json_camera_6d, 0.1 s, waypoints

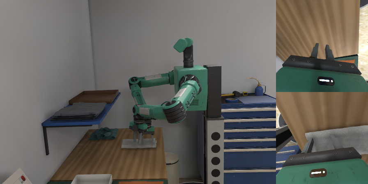R 73 380 1893, 6 98 18, -100 5 7, 62. L -6 318 1642, -8 98 18, 83 17 -53, 24. Base. Camera 753, -5 -98 -18
{"right": {"position": [0.073, 0.380, 1.893], "rotation": [-0.064, 0.184, -0.981, -0.996, 0.046, 0.074], "gripper": 0.062}, "left": {"position": [-0.006, 0.318, 1.642], "rotation": [0.553, -0.107, 0.827, 0.829, 0.168, -0.533], "gripper": 0.024}, "base": [0.000, 0.000, 0.000]}

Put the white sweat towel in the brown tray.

{"right": {"position": [0.090, 0.344, 1.903], "rotation": [-0.070, 0.188, -0.980, -0.996, 0.045, 0.079], "gripper": 0.062}, "left": {"position": [-0.006, 0.318, 1.641], "rotation": [0.555, -0.106, 0.825, 0.828, 0.171, -0.534], "gripper": 0.024}, "base": [0.000, 0.000, 0.000]}
